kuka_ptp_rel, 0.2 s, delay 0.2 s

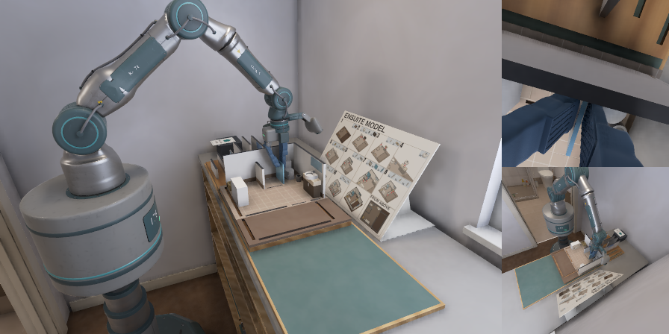R joints -19 47 92 0 41 96, 605 193 103, 1 0 -100, 98 22 1, 8. Torso joints 233. Base. Camera 432 -831 562, 5 91 -41, 99 -9 -7

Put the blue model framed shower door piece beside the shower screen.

PTP_REL {A1 -0.03, A2 -0.30, A3 -0.03, A4 0.00, A5 0.33, A6 0.03}
GRIP(9.0)
